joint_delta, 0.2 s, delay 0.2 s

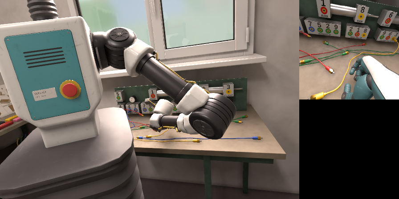R joints -44 36 126 -14 -47 101, 285 -348 39, 34 28 -90, 62 -78 -1, 14, tips 17 26 106, 17 67 107, 6 44 74, -10 40 66, -21 39 59. Torso joints 335. Base. Camera -540 -144 478, 94 -18 -29, -23 -96 -14

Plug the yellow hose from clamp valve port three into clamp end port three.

R490538537696589166501t500499500i500500500m500500500l499500500
